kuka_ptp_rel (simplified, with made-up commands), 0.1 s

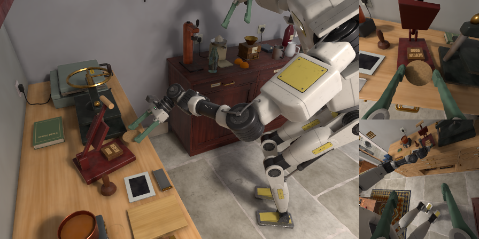R joints 128 46 -51 143 -74 17 -19, 405 -87 454, 21 65 -73, 68 -63 -37, 124. L joints 78 27 -67 78 10 -78 -100, 793 324 82, 68 46 -58, 56 -83 0, 79. Torso joints 418. Camera 455 1117 770, 14 -79 -59, -99 -17 -1

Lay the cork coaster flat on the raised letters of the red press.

R: PTP_REL {A1 0.03, A2 -0.05, A3 0.00, A4 0.01, A5 -0.01, A6 -0.01, A7 0.05}
L: PTP_REL {A1 0.18, A2 -0.44, A3 2.07, A4 -3.10, A5 -1.11, A6 2.72, A7 -0.95}
L: GRIP(74.2)
